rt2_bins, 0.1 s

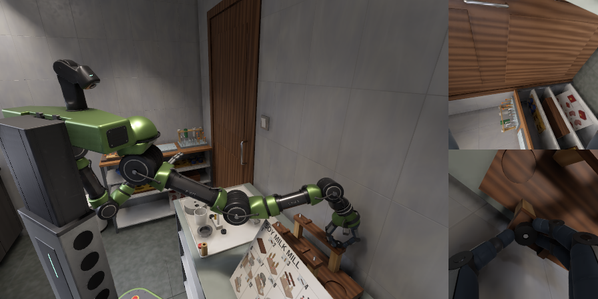R 380 -892 173, 0 0 -100, -10 100 0, 23, tips 0 -19 143, 12 20 146, -12 22 146. L 598 58 192, 90 -28 -33, -30 14 -94, 126, tips 0 103 127, 12 -102 129, -12 -102 129. Base. Camera -381 -786 805, 83 43 -36, 46 -89 -1

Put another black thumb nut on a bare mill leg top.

0 128 128 127 128 128 128 217 128 127 129 128 128 128 128 129 129 128 128 128 128 128 128 0 128 128 128 128 128 128 128 128 128 128 128 128
